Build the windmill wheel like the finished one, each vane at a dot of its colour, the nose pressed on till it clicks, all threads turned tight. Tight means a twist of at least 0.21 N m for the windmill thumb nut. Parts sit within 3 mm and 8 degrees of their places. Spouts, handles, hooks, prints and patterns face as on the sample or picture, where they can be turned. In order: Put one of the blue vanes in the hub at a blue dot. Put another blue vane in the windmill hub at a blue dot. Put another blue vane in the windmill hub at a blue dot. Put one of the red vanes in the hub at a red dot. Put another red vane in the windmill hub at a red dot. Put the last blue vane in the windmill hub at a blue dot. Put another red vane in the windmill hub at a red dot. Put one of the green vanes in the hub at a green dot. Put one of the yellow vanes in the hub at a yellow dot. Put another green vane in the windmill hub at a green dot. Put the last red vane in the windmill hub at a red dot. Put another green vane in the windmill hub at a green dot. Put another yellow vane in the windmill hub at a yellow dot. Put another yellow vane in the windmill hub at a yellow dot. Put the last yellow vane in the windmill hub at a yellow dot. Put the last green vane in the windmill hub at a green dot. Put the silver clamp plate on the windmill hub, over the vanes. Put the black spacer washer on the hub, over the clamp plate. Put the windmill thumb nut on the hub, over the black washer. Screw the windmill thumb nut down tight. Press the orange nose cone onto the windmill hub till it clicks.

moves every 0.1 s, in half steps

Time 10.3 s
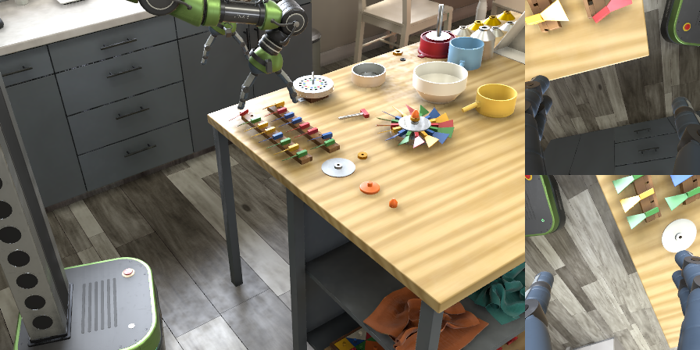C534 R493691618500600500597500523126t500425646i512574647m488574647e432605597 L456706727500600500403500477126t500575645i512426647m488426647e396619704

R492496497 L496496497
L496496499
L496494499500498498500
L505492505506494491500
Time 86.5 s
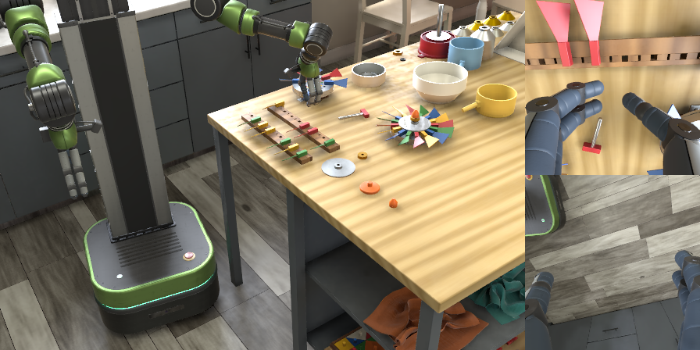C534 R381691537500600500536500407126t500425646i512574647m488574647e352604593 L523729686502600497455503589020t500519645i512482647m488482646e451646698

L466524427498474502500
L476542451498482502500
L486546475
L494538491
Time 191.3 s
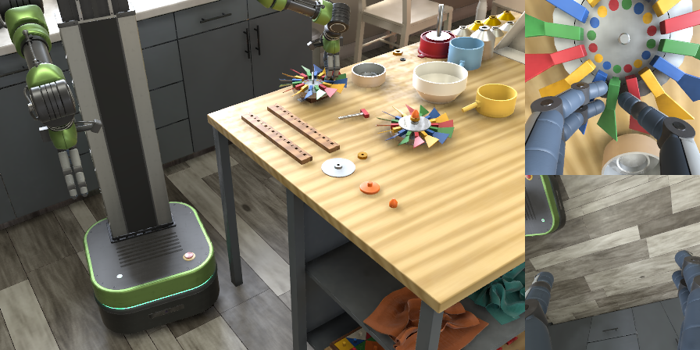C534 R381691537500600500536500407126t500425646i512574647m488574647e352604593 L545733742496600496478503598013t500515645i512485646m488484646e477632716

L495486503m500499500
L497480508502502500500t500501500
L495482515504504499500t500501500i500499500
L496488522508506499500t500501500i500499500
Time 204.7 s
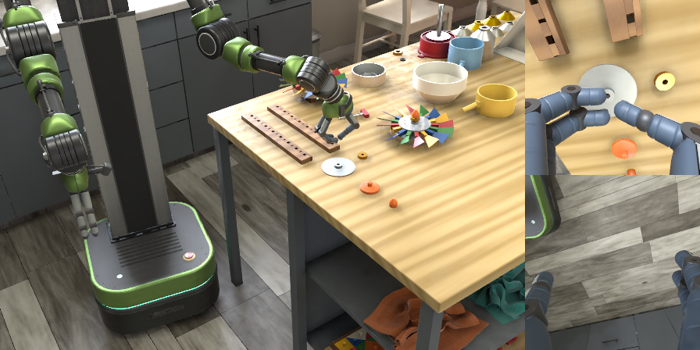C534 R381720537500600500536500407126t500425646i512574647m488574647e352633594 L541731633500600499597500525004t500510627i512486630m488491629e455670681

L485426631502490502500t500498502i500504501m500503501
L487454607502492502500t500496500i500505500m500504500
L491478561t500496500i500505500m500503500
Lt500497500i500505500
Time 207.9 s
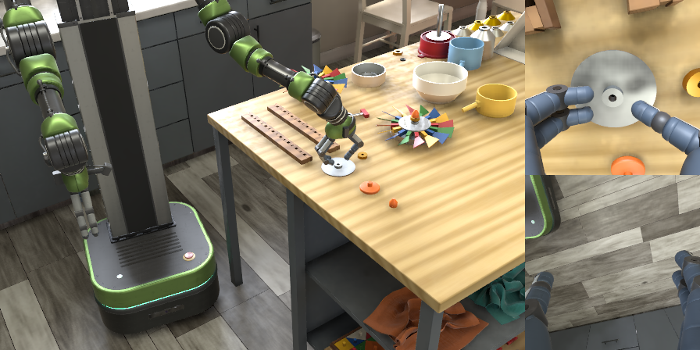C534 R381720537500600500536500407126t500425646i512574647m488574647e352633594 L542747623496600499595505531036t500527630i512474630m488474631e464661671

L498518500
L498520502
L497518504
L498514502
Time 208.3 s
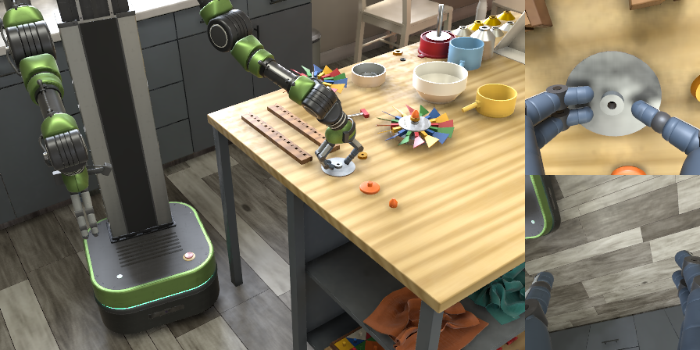C534 R381720537500600500536500407126t500425646i512574647m488574647e352633594 L542751623496600499595505531035t500527629i512474630m488474631e466659669

L498508502
hold
L496506501
Lt500502501
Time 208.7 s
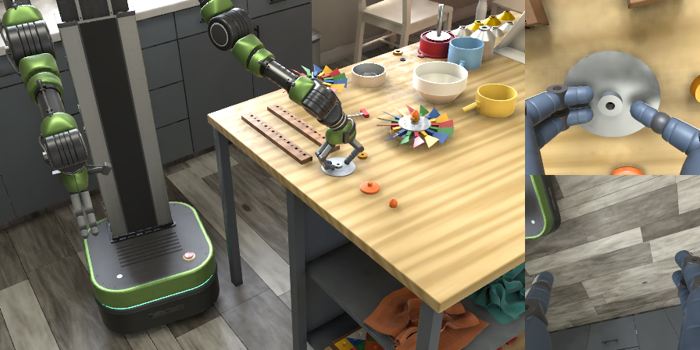C534 R381720537500600500536500407126t500425646i512574647m488574647e352633594 L542751623496600499595504531034t500526628i512474630m488474631e467658669

hold
Lt500503502
Lt500498502i500504500m500504500
Lt500490502i500511500m500511500
Lt500499500i500501499m500502499
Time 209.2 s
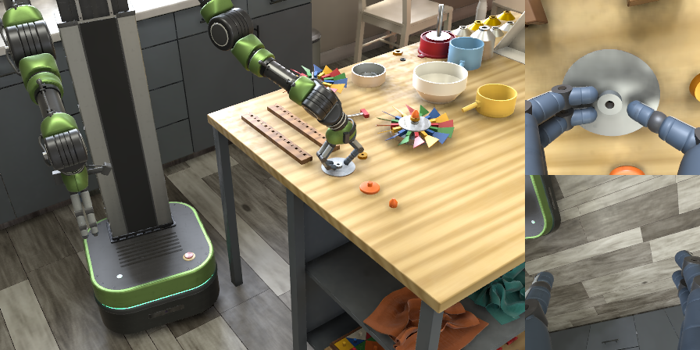C534 R381720537500600500536500407126t500425646i512574647m488574647e352633593 L543751623497600498595504531023t500520629i512480631m488480631e467658668

Lt500496499i500503499m500504499
Lt500495498i500505498m500505498
Li500506499
hold
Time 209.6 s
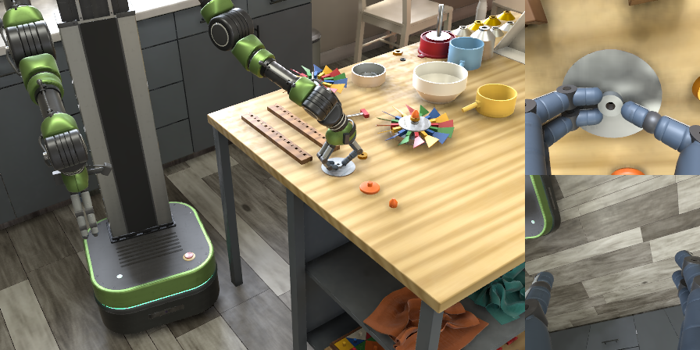C534 R381720537500600500536500407126t500425646i512574647m488574647e352633594 L542752623496600498595504531016t500517627i512482630m488484629e467658668

Lt500498500
Li500504499m500502500
hold
Lt500497500
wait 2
L495500503m500502499
L495498503
L495494503
L495492503
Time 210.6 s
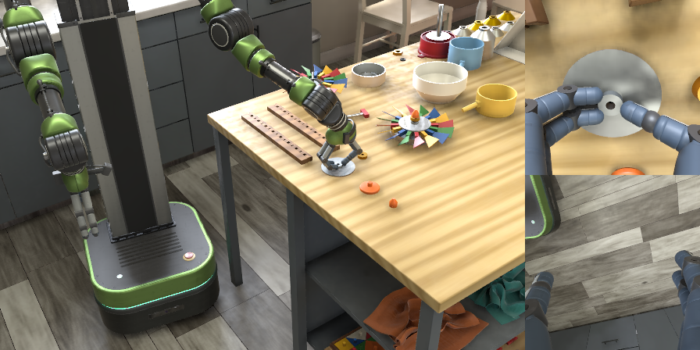C534 R381720537500600500536500407126t500425646i512574647m488574647e352633594 L542752623496600499595505531015t500516628i512482630m488485630e467658669

L495488503
L495484503t500497499i500505498
L495478503
L496476501t500496499
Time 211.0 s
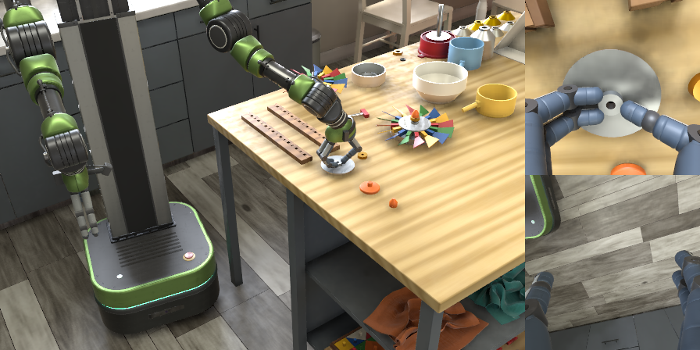C534 R381720537500600500536500407126t500425646i512574647m488574647e352633594 L542749623496600498595505531015t500516628i512483630m488485630e465660670

L498480502
Lm500503499
L498494502t500496498i500506498
hold
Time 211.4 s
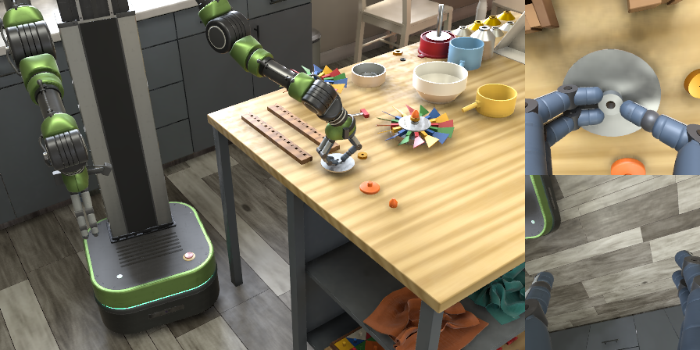C534 R381720537500600500536500407126t500425646i512574647m488574647e352633594 L542748623496600499595505531015t500516628i512483631m488485630e465661671

hold
L498492502
L498486502
L498468502
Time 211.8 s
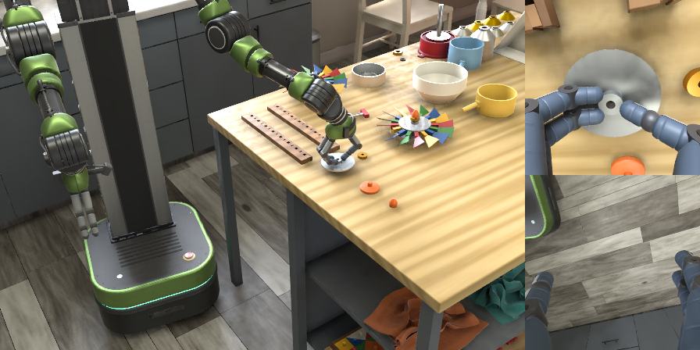C534 R381720537500600500536500407126t500425646i512574647m488574647e352633594 L542747623496600499595505531015t500516628i512483631m488485630e464661671

L497450506
L496424522
L492408543500498500500
L489400573500496500500
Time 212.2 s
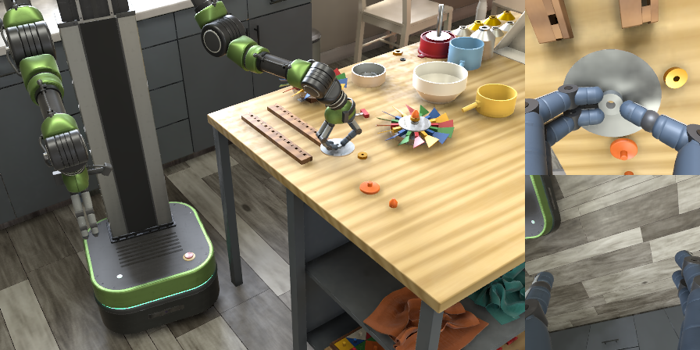C534 R381720537500600500536500407126t500425646i512574647m488574647e352633594 L542734627496600498595504532015t500516628i512483631m488485630e460665675

L486406599500494500500
L485426619500492500500
L485448629500492500500
L484472633502492500500
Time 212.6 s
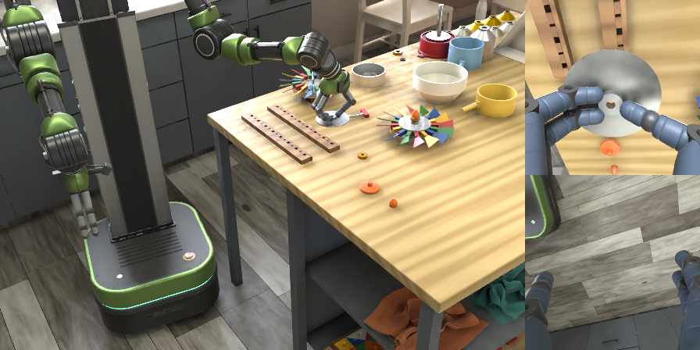C534 R381720537500600500536500407126t500425646i512574647m488574647e352633594 L539722648496600498593504536015t500516628i512483631m488485630e452672687

L486486634502492500500
L484496633502492500500
L484498633500490500500
L484498635500490500500
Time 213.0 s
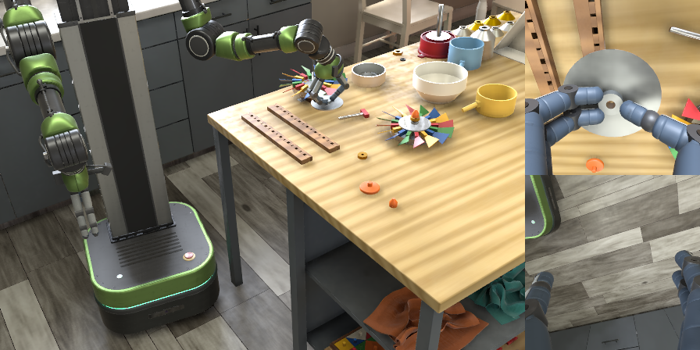C534 R381720537500600500536500407126t500425646i512574647m488574647e352633593 L537721671496600498591504541015t500516628i512483631m488485630e445677697

L484498635500492500500
L484498633502492500500i500506496m500502499
L484498633502492500500
L484498633502492500500
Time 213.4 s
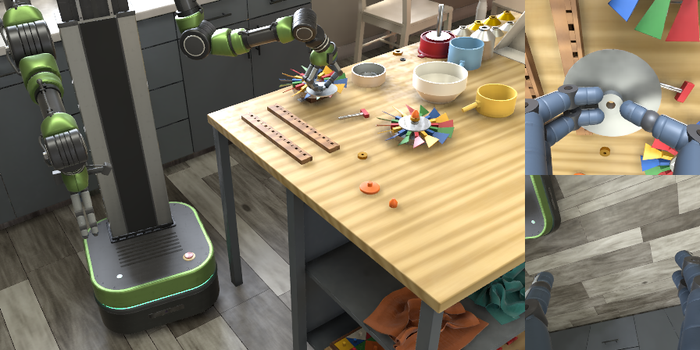C534 R381720537500600500536500407126t500425646i512574647m488574647e352633593 L535721694496600498589505545015t500516628i512483631m488485630e438679703

L484498633500492500500
L484498633500492500500
L484498633500492500500
L485498631502492500500
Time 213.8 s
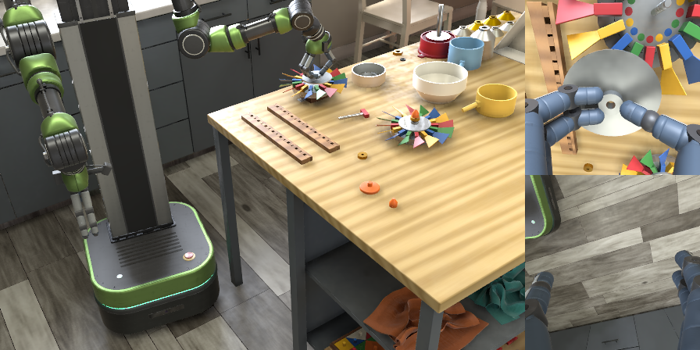C534 R381720537500600500536500407126t500425646i512574647m488574647e352633593 L532721717496600497587505549015t500516628i512483631m488485630e434680707

L485496629502492498500
L486498615502490500500
L489498598500490500500
L492498566500492500500
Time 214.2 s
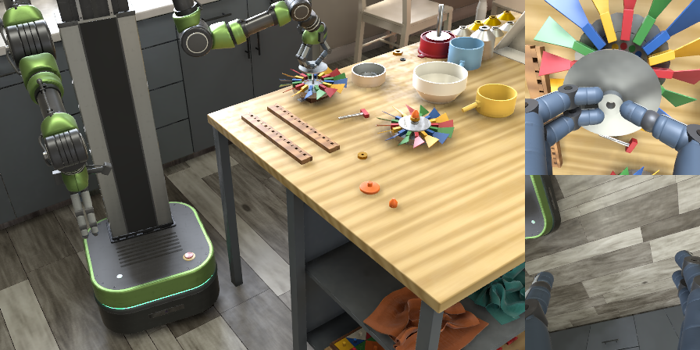C534 R381720537500600500536500407126t500425646i512574647m488574647e352633593 L531721737496600497584505554015t500516628i512483631m488485630e435679710

L493498539502492498500
L495506517502494498500
L495514505502494500500
L498522502m500501500
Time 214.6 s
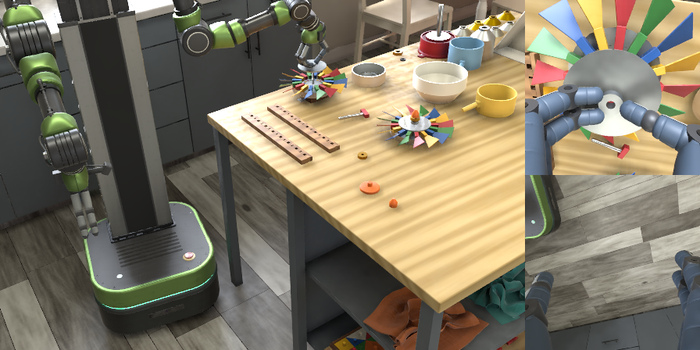C534 R381720537500600500536500407126t500425646i512574647m488574647e352633593 L530723740496600497582504557015t500516628i512483631m488485630e435679711

L498522500
L498514502
hold
L498500502
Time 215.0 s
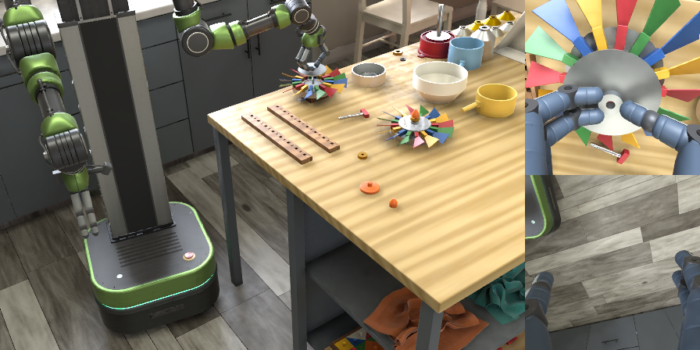C534 R381720537500600500536500407126t500425646i512574647m488574647e352633593 L530726740496600498582505558015t500516628i512483631m488485630e435679711

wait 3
L500500500496498497500
L500502498494498497500
L500504500
L498506500
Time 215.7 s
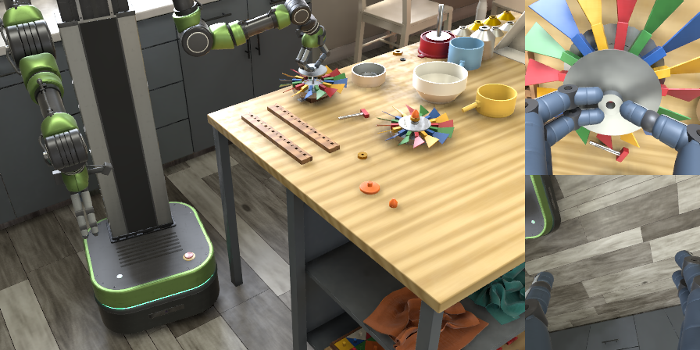C534 R381720537500600500536500407126t500425646i512574647m488574647e352633593 L530726740497600496581505558015t500516628i512483631m488485630e434679711

L498508500
L498510500
hold
L498502502
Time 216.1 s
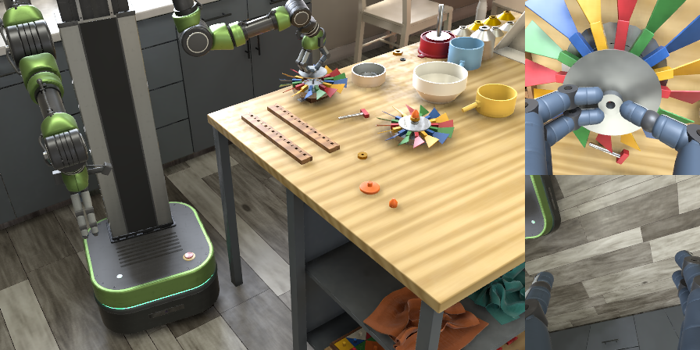C534 R381720537500600500536500407126t500425646i512574647m488574647e352633593 L531728740497600495581505558015t500516628i512483631m488485630e434679711

hold
hold
hold
L498506502
L498514502
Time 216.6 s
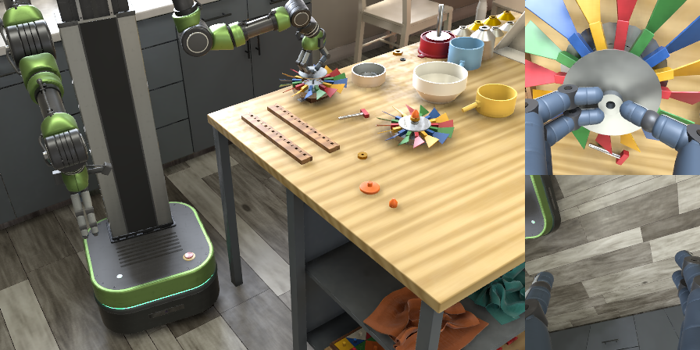C534 R381720537500600500536500407126t500425646i512574647m488574647e352633593 L531729740497600495581505558015t500516628i512483631m488485630e434679711

L498520502
L498520502
L498518502
L498514502
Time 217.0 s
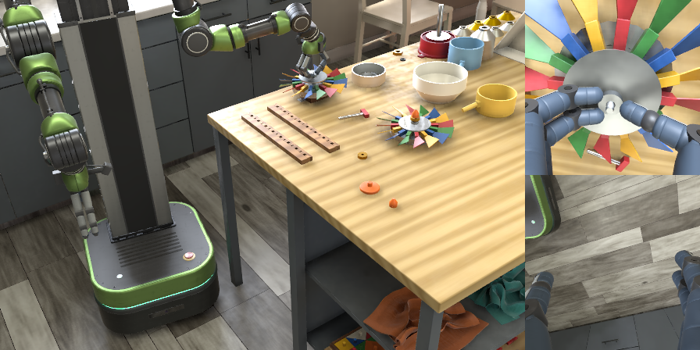C534 R381720537500600500536500407126t500425646i512574647m488574647e352633593 L531733740497600495581505558015t500516628i512483631m488485630e434679711

L498510500
L498510500
L498510500
L498508502
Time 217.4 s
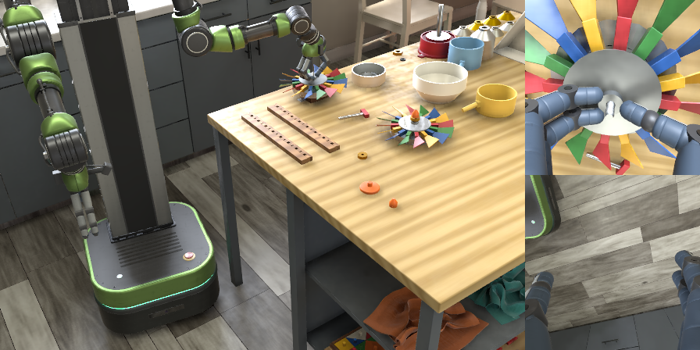C534 R381720537500600500536500407126t500425646i512574647m488574647e352633593 L531735740497600495581505558015t500516628i512483631m488485630e434679711

L498506502
L498504502
hold
hold
Lt500497498i500505497m500501500
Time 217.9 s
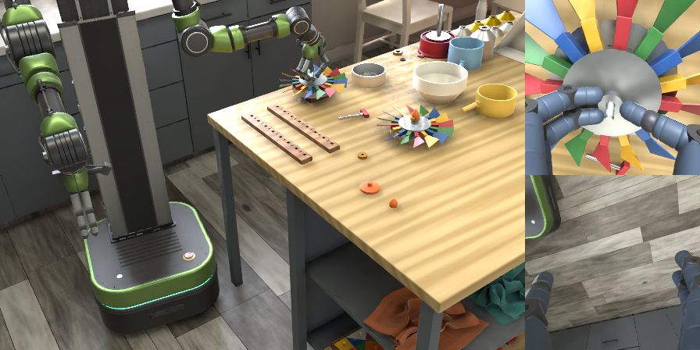C534 R381720537500600500536500407126t500425646i512574647m488574647e352633593 L531736740498600495581505558015t500516628i512482630m488485630e434679711

L498500502t500499499i500502499
L498496502t500501500i500499500m500499500
L498492502t500502500i500498500m500498500
L496482501498502500500t500503500i500496500m500496500
L496468501498504500500t500504500i500495500m500495500
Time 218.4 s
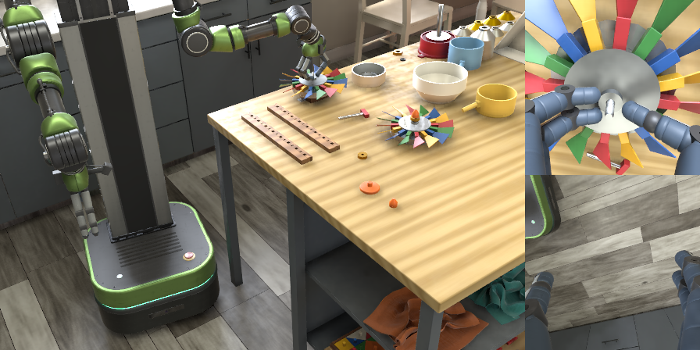C534 R381720537500600500536500407126t500425646i512574647m488574647e352633593 L531734740497600495582505558020t500518628i512480630m488482630e434679711

L494442497500510498500t500512501i500488500m500487500
L494416491500514498500t500520511i500482511m500480509
L483396473500522500500t500526517i500476516m500479515
L468390450500526500500t500520514i500481513m500478514
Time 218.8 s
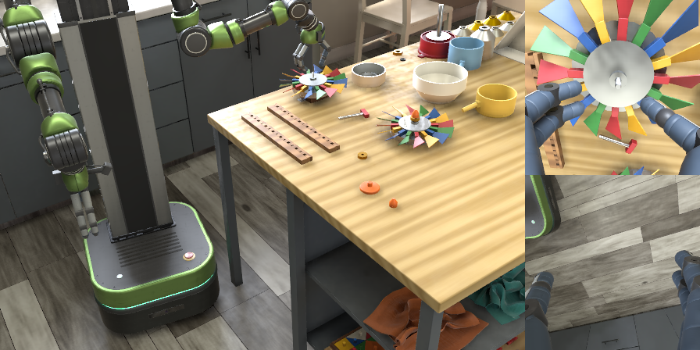C534 R381720537500600500536500407126t500425646i512574647m488574647e352633593 L529720737498600495587504550067t500542641i512457643m488460642e433680711

L453400423502530500500t500513507i500489506
L440416402502530500500
L434444389502530500500
L431470384500530500500
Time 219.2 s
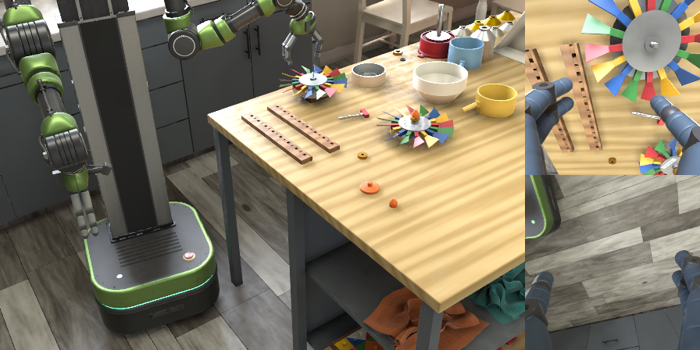C534 R381720537500600500536500407126t500425646i512574647m488574647e352633593 L520706720498600498594503533084t500551645i512450647m488450647e426680708

L431490384500532500500
L431498384500532500500
L431500384500530500500
L431502384500530500500
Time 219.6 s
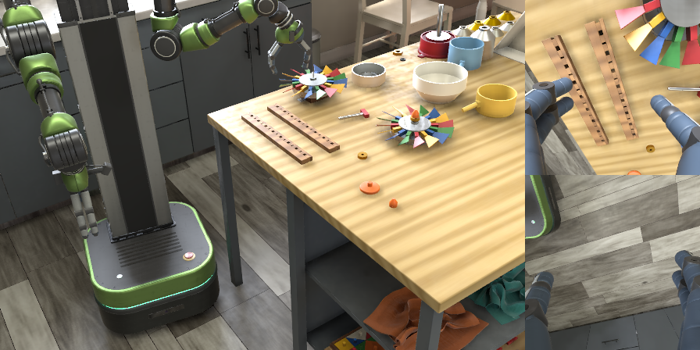C534 R381720537500600500536500407126t500425646i512574647m488574647e352633593 L508705699498600499599502515084t500551645i512450647m488450647e413680708

L431502384500530500500
L431500384500532500500
L431500384500530500500
L432500382498530500500
